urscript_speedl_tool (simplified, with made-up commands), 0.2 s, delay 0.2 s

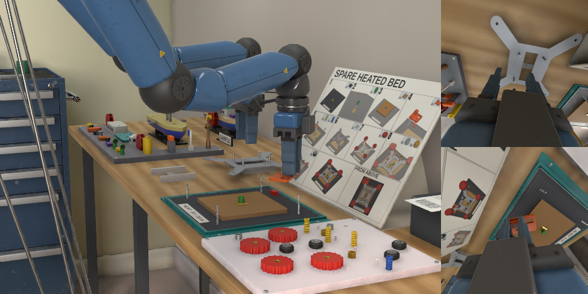R 149 334 1389, 0 100 0, -43 0 -90, 18. L 67 337 1751, 0 100 0, 36 0 -93, 54. Base. Camera 405, 0 20 98, 100 0 0

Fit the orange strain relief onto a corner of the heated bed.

right: speedl(in_tool([-0.043, -0.069, 0.003, 0.00, -0.04, -0.71]), a=5)
right: rq_move(255)
left: speedl(in_tool([0.000, 0.000, 0.000, 0.00, 0.00, 0.00]), a=5)
left: rq_move(109)
set_base([0.000, 0.000, 0.00])
